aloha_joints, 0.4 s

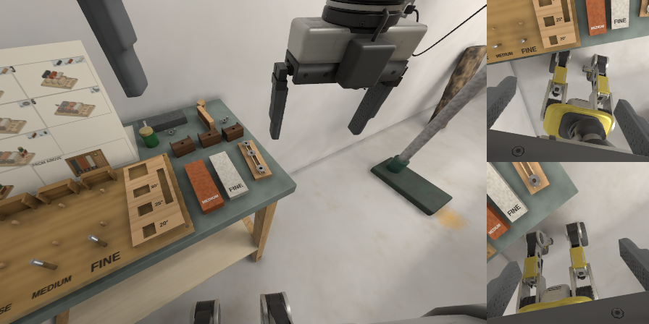R joints 115 42 -82 120 -61 101 -98, 316 -130 225, 0 0 -100, 0 -100 0, 110. L joints 152 38 -100 113 -34 98 -105, 252 120 330, 0 0 -100, 0 -100 0, 110. Torso joints 391. Base. Head -5 48. Camera 118 -7 382, 66 -6 -75, -9 -100 0
[2.654, 0.666, -1.743, 1.978, -0.596, 1.715, -1.832, 1.00, 2.015, 0.727, -1.435, 2.089, -1.059, 1.766, -1.704, 1.00, 0.391, 0.000, 0.000, 0.000, -0.087, 0.843]

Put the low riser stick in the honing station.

[2.654, 0.664, -1.743, 1.977, -0.596, 1.716, -1.831, 1.00, 2.016, 0.729, -1.434, 2.091, -1.059, 1.765, -1.704, 1.00, 0.391, 0.000, 0.000, 0.214, -0.087, 0.843]
